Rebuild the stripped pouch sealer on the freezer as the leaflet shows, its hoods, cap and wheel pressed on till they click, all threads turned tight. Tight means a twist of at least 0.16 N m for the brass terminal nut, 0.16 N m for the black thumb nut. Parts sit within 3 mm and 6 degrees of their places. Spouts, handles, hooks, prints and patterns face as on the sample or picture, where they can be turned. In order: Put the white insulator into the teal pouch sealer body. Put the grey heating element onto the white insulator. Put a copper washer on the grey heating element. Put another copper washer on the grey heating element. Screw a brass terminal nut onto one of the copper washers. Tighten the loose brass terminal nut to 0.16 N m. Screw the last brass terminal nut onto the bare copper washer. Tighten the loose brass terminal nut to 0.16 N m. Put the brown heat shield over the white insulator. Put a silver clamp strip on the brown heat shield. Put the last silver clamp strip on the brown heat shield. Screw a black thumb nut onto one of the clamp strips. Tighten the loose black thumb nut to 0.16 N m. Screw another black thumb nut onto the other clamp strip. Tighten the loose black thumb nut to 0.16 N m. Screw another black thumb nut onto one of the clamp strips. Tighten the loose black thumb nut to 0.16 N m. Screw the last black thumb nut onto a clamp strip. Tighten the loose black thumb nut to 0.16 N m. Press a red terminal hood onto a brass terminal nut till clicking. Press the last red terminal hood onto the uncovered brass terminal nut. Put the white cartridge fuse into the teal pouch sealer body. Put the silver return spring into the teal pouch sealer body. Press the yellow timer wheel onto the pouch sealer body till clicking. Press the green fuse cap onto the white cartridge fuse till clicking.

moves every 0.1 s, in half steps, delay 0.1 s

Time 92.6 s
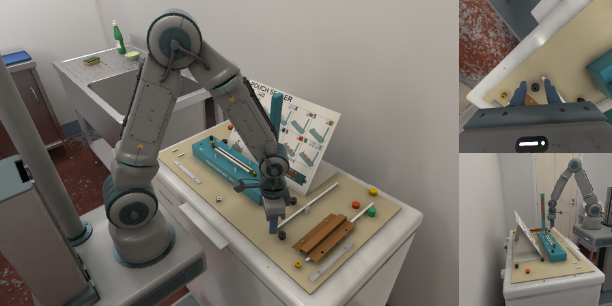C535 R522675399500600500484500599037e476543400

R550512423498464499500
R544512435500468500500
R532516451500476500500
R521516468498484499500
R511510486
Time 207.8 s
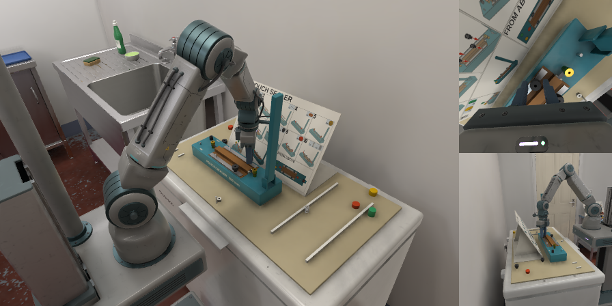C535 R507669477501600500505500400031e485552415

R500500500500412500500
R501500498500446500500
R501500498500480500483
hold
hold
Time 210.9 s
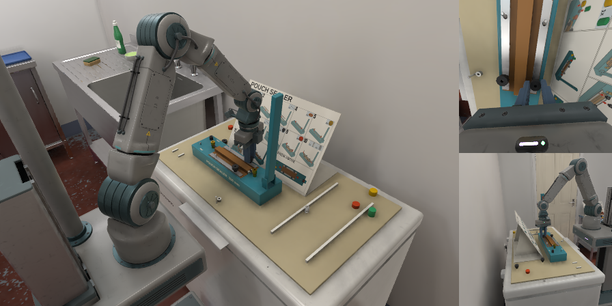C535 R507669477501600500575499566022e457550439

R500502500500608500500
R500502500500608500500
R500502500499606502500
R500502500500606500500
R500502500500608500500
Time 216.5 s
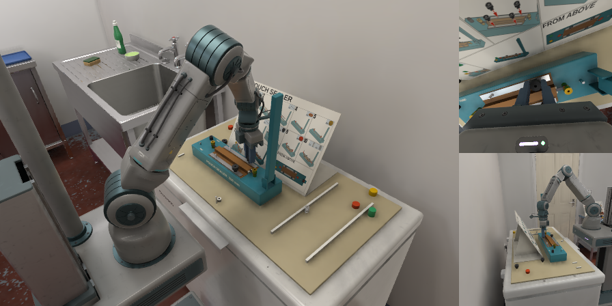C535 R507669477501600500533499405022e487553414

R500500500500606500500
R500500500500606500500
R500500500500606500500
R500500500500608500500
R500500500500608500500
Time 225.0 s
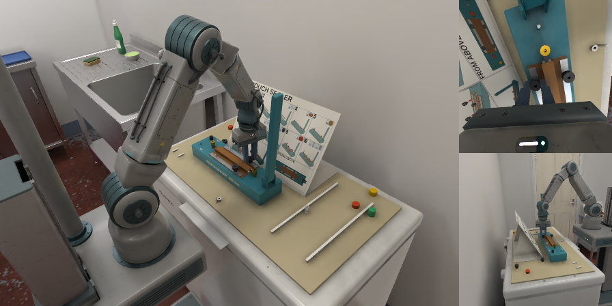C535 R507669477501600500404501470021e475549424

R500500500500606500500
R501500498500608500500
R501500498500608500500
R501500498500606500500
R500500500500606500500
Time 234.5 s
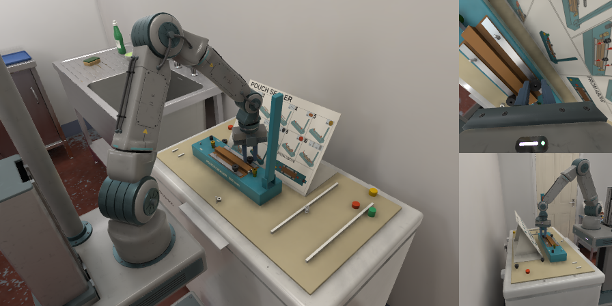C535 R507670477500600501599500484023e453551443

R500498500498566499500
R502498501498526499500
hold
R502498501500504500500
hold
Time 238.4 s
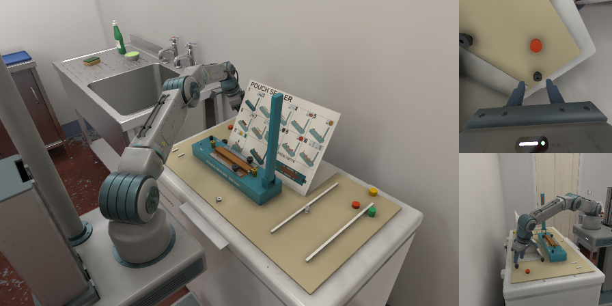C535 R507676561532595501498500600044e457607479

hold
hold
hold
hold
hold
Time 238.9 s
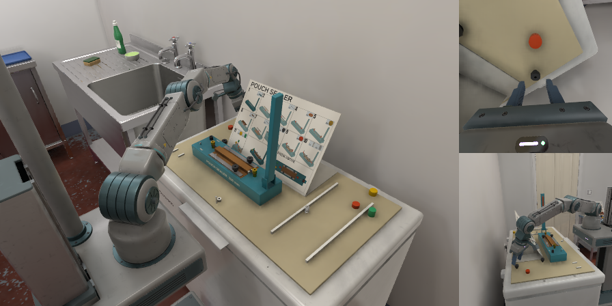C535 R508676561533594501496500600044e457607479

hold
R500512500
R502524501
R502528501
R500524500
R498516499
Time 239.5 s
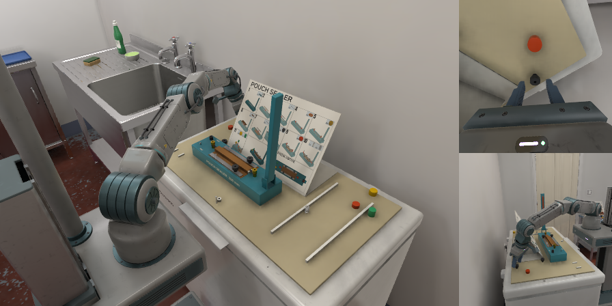C535 R508682561533594501496500600044e457610480

R500510500
hold
hold
R500500500500500500470
hold
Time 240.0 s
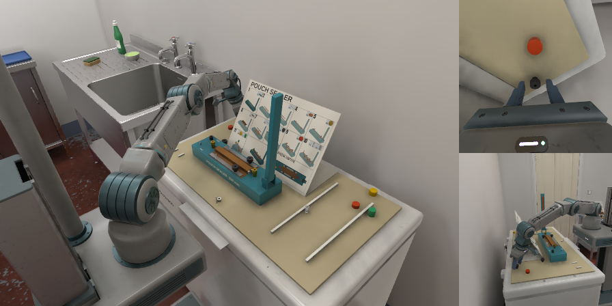C535 R508683562533594501496500600035e457611480

hold
hold
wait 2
R494484495499500502500
R483470490498502503500
R460466477495506506500
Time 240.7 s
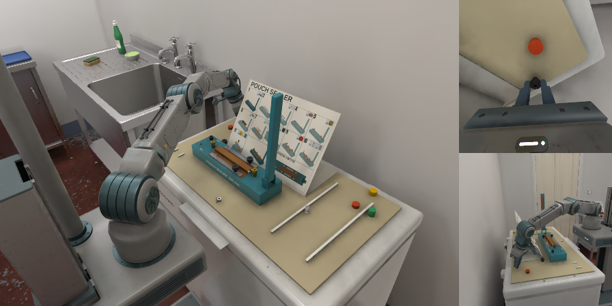C535 R507680561532595501496501600021e457608480

R440474463490510510500
R428474446487510510500
R423470435488510509500
R431464426492508507500
R441464418494504505500
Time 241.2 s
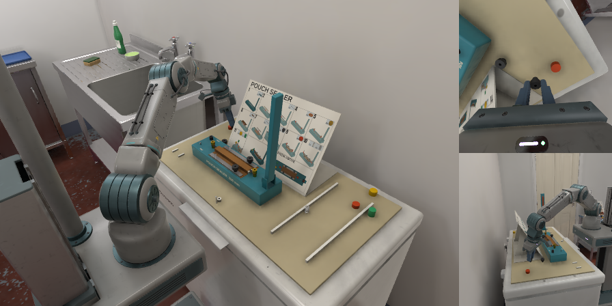C535 R487671544524597490504509599021e446585474

R457466410495500504500
R471470406496498502500
R493478400497496500500
R508484399500494500500
R523486402504494498500
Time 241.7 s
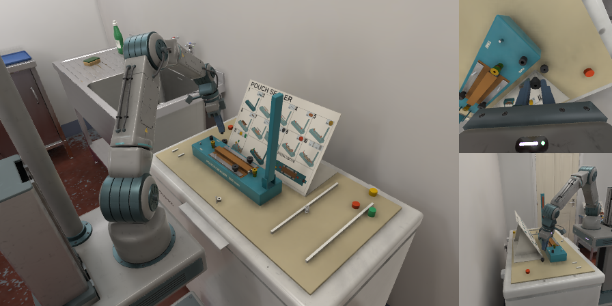C535 R483665518524597490500510599021e440562459

R531484408508494493500
R530482420510492490500
R522484434511494488500
R515498454510496490500
R508514473508498493500
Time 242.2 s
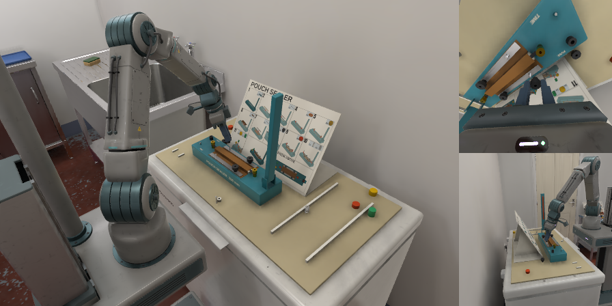C535 R489663501531595500495501600021e438549444

R506514489
hold
hold
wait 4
R500502500
R500504500501498498500
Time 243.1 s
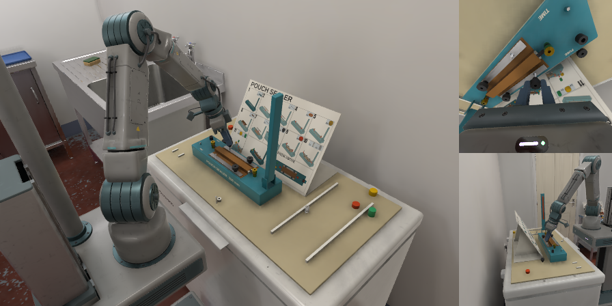C535 R489664499533594501495500600021e437549444

R500508500
R500508500500500500500
R500510500
R500510500
R500508500
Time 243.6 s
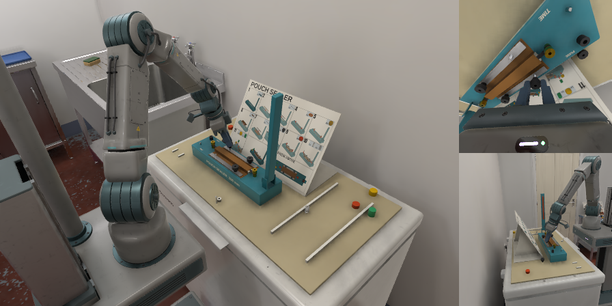C535 R489667499533594502495500600021e437550445

R500508500
hold
hold
R500502500500500500510
hold
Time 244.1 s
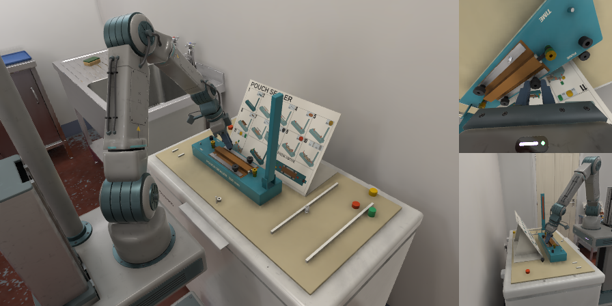C535 R489668499533594502495500600032e437551446

hold
hold
R501500498500500503500
R500500500499500512500
R500498500498500523500
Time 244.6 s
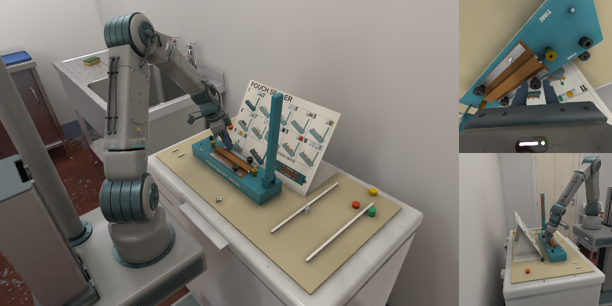C535 R489668499530595501495500600031e439551446

R500498500498500529500
R500500500500500530500
R499502502500500530500
R499504502498500529500
R500504500500500520500
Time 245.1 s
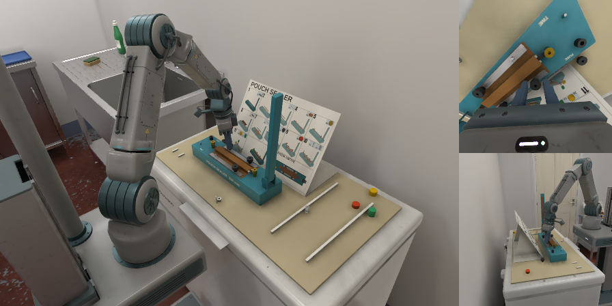C535 R489668499503600500495500600031e454552443

R500502500
R500500500500500500500
hold
R500500500500492500500
R501500498500456500500
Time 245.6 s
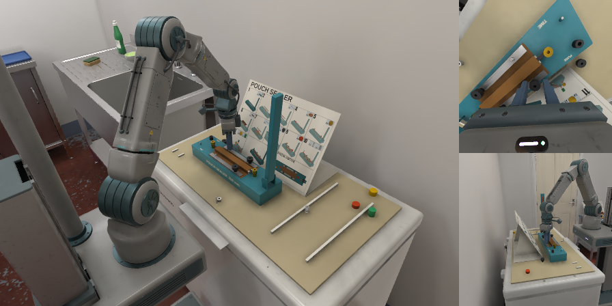C535 R489669500500600500492500600031e456552443

R501500498500420500500
R501502498500402500500
R500500500500396500500
R500500500500396500500
R500500500500398500500
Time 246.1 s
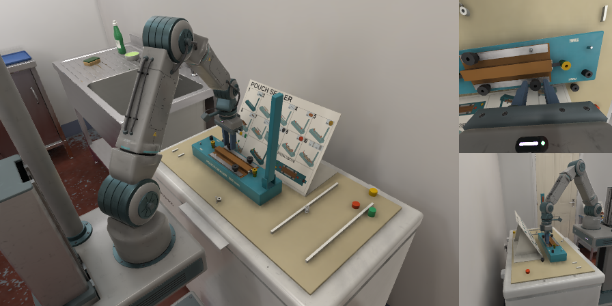C535 R489669499501600500425501566031e463552439

R500500500500398500500
R500500500500396500500
R501500498500396500500
R501500498500396500500
R498500499500398500500
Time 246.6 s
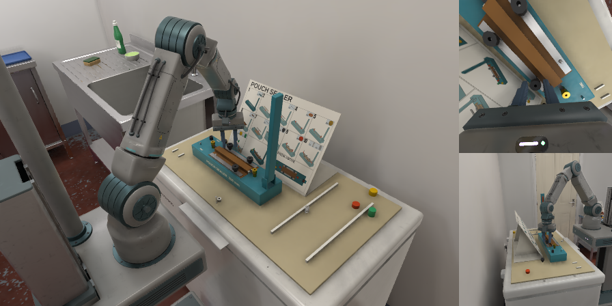C535 R490669499501600500403501475031e471553435

R498500499500398500500
R500500500500396500500
R502500501500396500500
R500500500500398500500
R500500500500398500500
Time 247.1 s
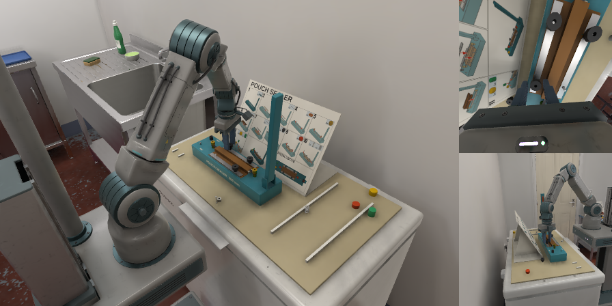C535 R490669499501600500466501406031e479556432

R500500500500398500500
R500500500500396500500
R500500500500396500500
R500500500500404500500
R500500500500440500500
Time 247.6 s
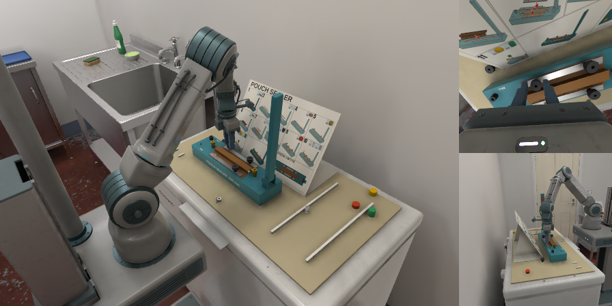C535 R490669499502600500558499418031e488560428

hold
hold
hold
R501500498500500500483
hold
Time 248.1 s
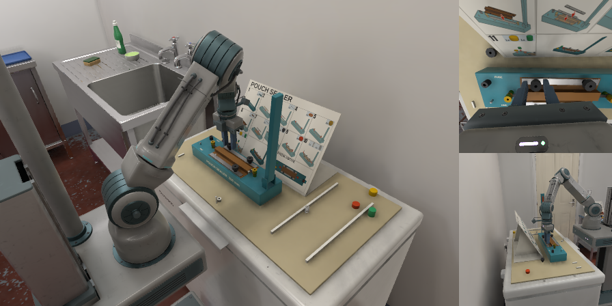C535 R490669499502600500571499430029e489560427

hold
hold
R500500500500508500500
R500500500500546500492
R500500500500584500500
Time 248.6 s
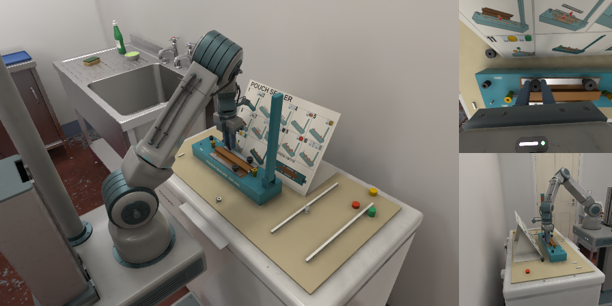C535 R490669499502600500553500415022e487560428

R500500500500602500500
R500500500500606500500
R500500500500608500500
R500500500500608500500
R499500502500608500500
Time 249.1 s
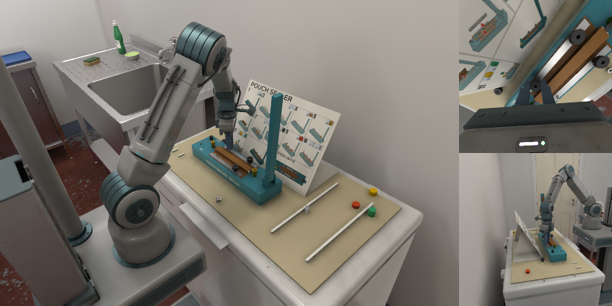C535 R490669499501600500467500406022e478555432

R499500502500608500500
R499500502502606501500
R499500502502606501500
R499500502500608500500
R499500502500608500500
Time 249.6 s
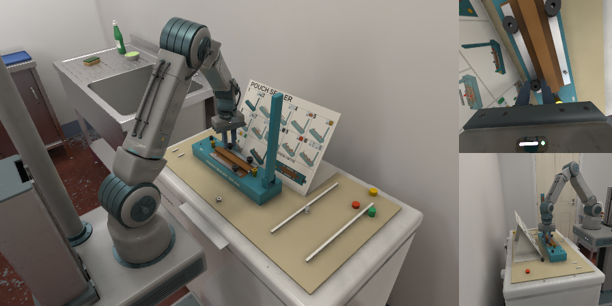C535 R489669499501600500402501478022e469553436

R500500503500606500500
R502500501500606500500
R502500501501608498500
R502500501501608498500
R502500501500606500500
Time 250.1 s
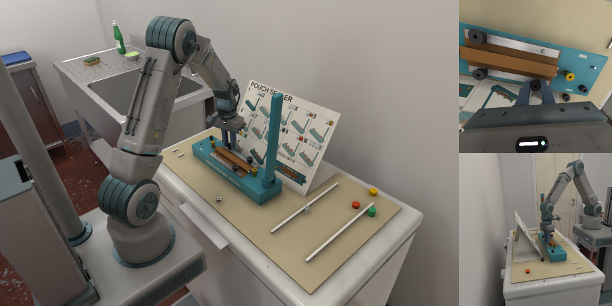C535 R489669499500600500436500577022e461552440

R502500501500606500500
R502500501501608498500
R502500501501608498500
R502500501500606500500
R502500501500606500500
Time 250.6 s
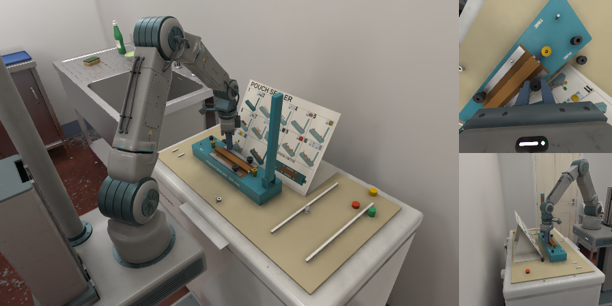C535 R489669499500600500521500598022e453552445

R502500501500608500500
R502500501500608500500
R500500500500606500500
R500500500500606500500
R500500500500608500500
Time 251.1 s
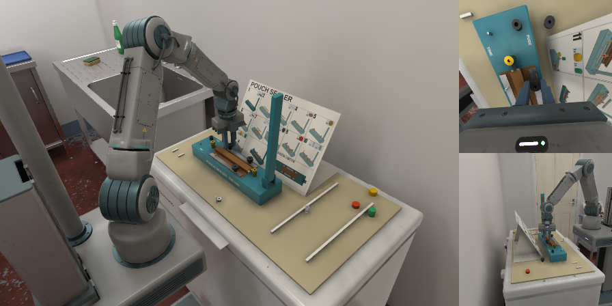C535 R489669499500600500594500534022e445554449

R500500500500608500500e474508515
R500500500500606500500
R500500500500600500500
R500500500500562500500
R500500500500522500500
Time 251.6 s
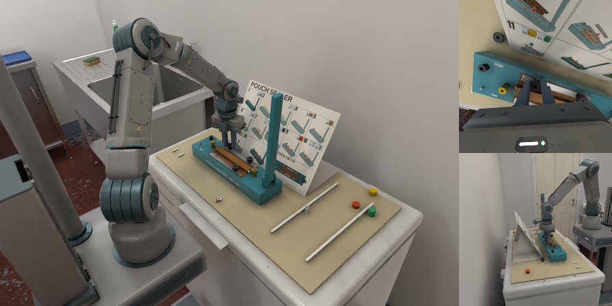C535 R489669499500600500587500450022e438556453

hold
hold
R500500500500500500510
R500500500500500500509
hold
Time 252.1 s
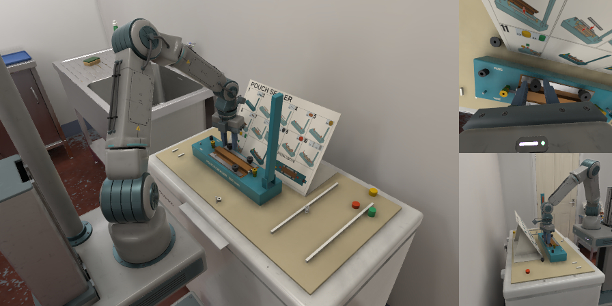C535 R489669499500600500586500448031e438556453

hold
R501500498500492500500
R501500498500454500500
R500500500500414500500
R500498500500396500500
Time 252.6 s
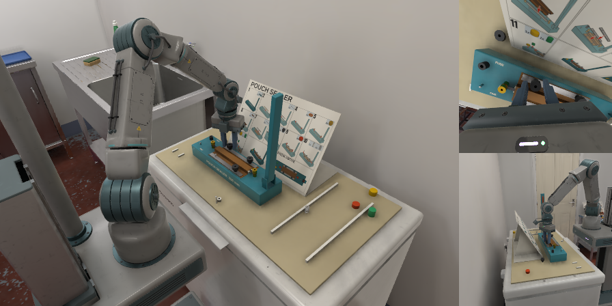C535 R489669499500600500599500489031e441555451

R500498500500394500500
R500500500500394500500
R500500500500394500500
R500498500500392500500
R498500499500392500500
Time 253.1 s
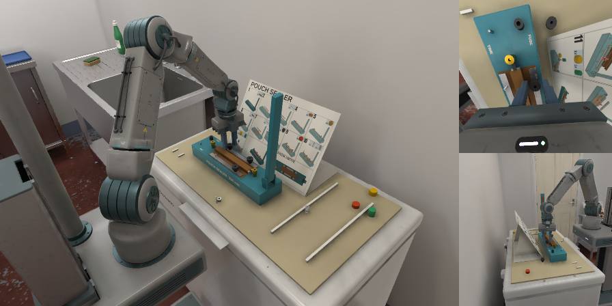C535 R489669499501600500562499578031e449553447

R501500498500394500500
R500500500500394500500
R500500500500392500500
R500500500500392500500
R500500500499394502500
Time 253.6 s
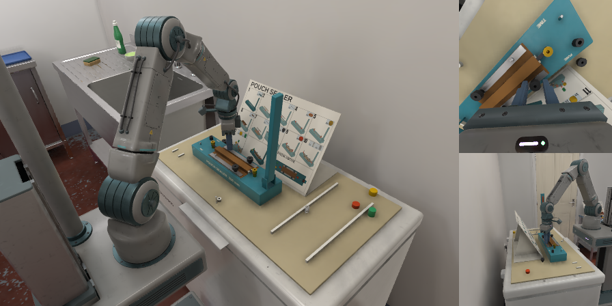C535 R489669499501600501467500594031e457552442

R500500500500394500500
R500500500500392500500
R501498498500392500500
R501500498500394500500
R500500500500394500500
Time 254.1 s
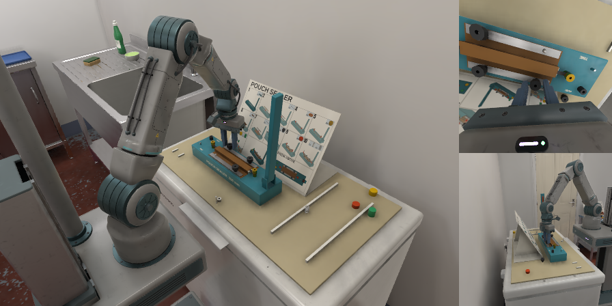C535 R490669499501600500405501532031e465552438

R500500500500394500500
R500500500500394500500
R498500499500392500500
R498500499500392500500
R500500500500394500500
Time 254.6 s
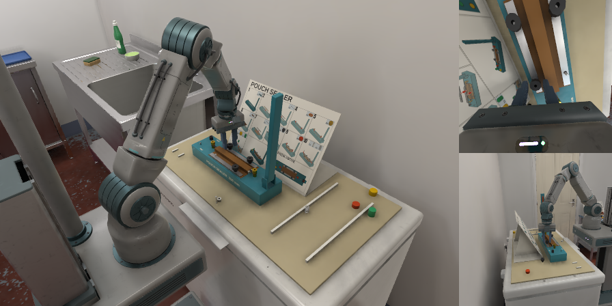C535 R489669499501600500422501437031e474554434

R500500500500394500500
R500500500500392500500
R501500498500392500500
R500500500500394500500
R500500500500394500500
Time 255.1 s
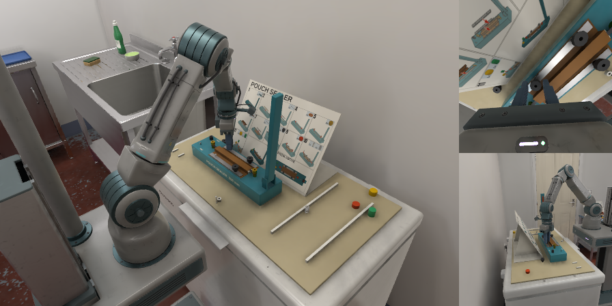C535 R489669499501600500521500402031e483557430

R500500500500394500500
R501500498500400500500
R500500500500438500500
R500500500500478500500
hold
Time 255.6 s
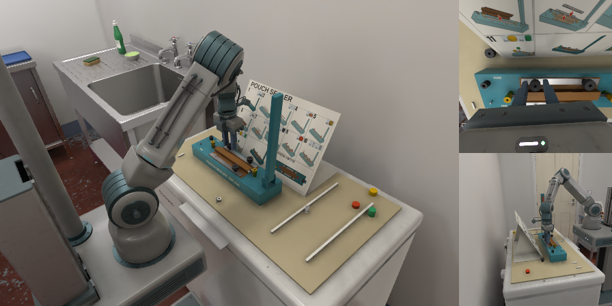C535 R490669499502600500571499430031e489561427

hold
R500500500502500501483
hold
hold
hold
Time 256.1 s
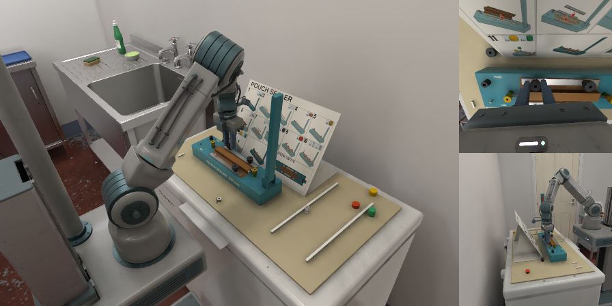C535 R490669499501600501572500430022e489561427

R498500499500508500500
R498500499500546500500
R498500499500586500500
R498500499500604500500
R500500500500606500500
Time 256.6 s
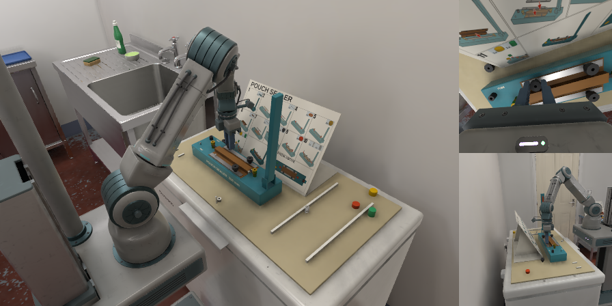C535 R490669499501600501526500404022e484558429

R500500500500608500500
R500500500500608500500
R499500502500606500500
R499500502500606500500
R499500502500608500500
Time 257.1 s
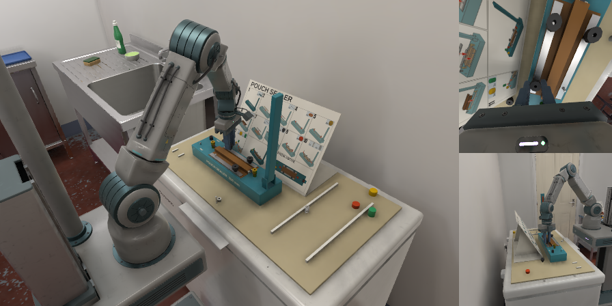C535 R490669499501600500433501426022e475554434

R499500502500608500500
R499500502500606500500
R499500502500606500500
R500500503500608500500
R500500503500608500500
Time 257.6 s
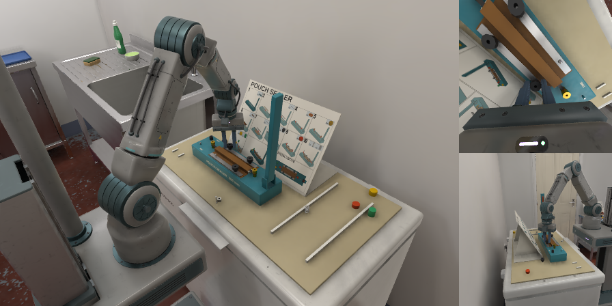C535 R489669499501600500402501518022e466552438

R500500503500606500500
R500500503500606500500
R502500501500608500500
R502500501500608500500
R502500501500608500500
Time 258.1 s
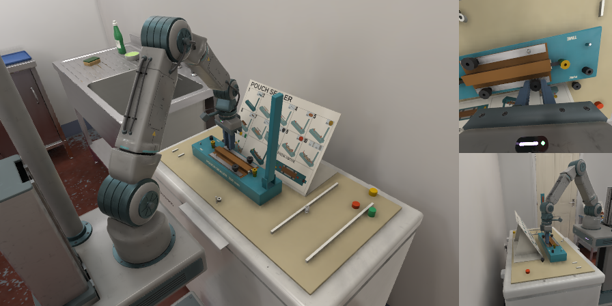C535 R489669499500600500462500593022e458552442

R502500501500606500500
R502500501500606500500
R502500501500608500500
R502500501500608500500
R502500501500606500500
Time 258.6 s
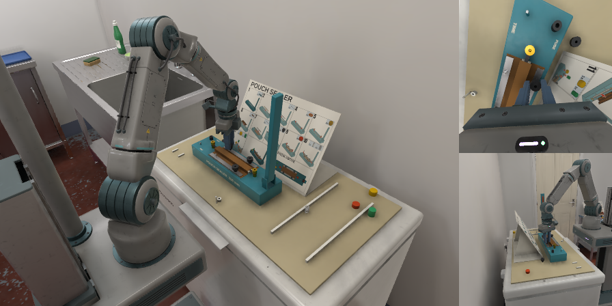C535 R489669499500600500566500575022e450553446

R502500501500606500500
R501500498500608500500
R501502498500608500500
R501502498500608500500
R501502498500606500500
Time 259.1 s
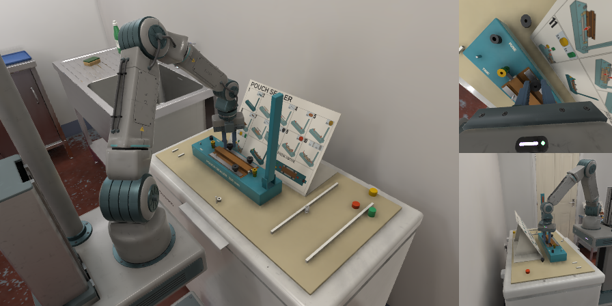C535 R489669499500600500600500494022e442555451

R500500500500598500500
R500500500500562500500
R500500500500524500500
hold
hold
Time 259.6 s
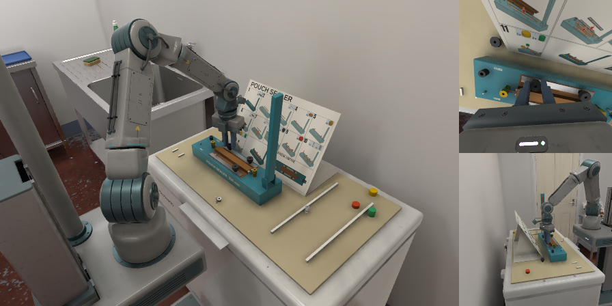C535 R489669499500600500586500448022e437557453

R500500500500498500510
R500500500500498500508
hold
hold
R500500500500492500500
